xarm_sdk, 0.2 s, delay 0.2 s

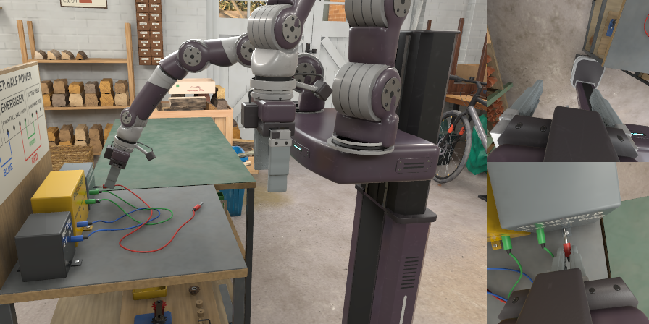R 633 -321 60, 38 2 -92, 5 -100 0, 13. L 277 308 303, 0 0 -100, 0 -100 0, 94. Base. Camera 427 898 517, -17 -94 -31, -98 17 2
right.set_servo_cartesian([632.7, -321.0, 59.7, -179.9, -22.5, 2.7])
right.set_gripper_position(114)
left.set_servo_cartesian([276.6, 307.6, 302.9, 180.0, 0.1, 0.0])
left.set_gripper_position(850)
base.move(0.0, 0.0, 0.0)

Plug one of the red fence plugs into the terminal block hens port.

right.set_servo_cartesian([635.6, -321.0, 60.1, -179.9, -22.5, 2.7])
right.set_gripper_position(0)
left.set_servo_cartesian([276.6, 307.8, 302.9, 179.9, 0.1, 0.0])
base.move(0.2, 0.0, 0.0)
